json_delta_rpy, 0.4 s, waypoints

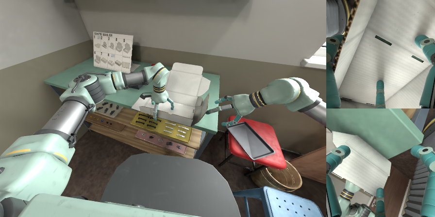R 487 -215 93, 24 57 -79, -97 16 -17, 119, tips 0 -67 147, 58 33 147, -61 34 147. L 549 78 15, 2 -1 -100, 70 72 1, 130, tips 0 73 147, 64 -36 146, -62 -37 146. Base. Head 7 46. Camera 103 7 494, 69 8 -72, 12 -99 0

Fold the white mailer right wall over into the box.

{"right": {"position": {"x": 0.6, "y": 1.9, "z": -0.5}, "rotation": {"roll": -0.1, "pitch": 0.1, "yaw": -0.1}, "thumb": {"thumb_x": 0.0, "thumb_y": -0.3, "thumb_z": 0.0}, "index": {"index_x": 0.4, "index_y": 0.2, "index_z": -0.1}, "middle": {"middle_x": 1.0, "middle_y": 0.0, "middle_z": -1.0}}, "left": {"position": {"x": -1.9, "y": 1.7, "z": -8.4}, "rotation": {"roll": 0.5, "pitch": 1.3, "yaw": -0.5}, "grip": 0.81, "thumb": {"thumb_x": 0.0, "thumb_y": -3.0, "thumb_z": 0.0}, "index": {"index_x": -3.0, "index_y": 1.0, "index_z": 1.0}, "middle": {"middle_x": 8.0, "middle_y": 2.0, "middle_z": 2.0}}}
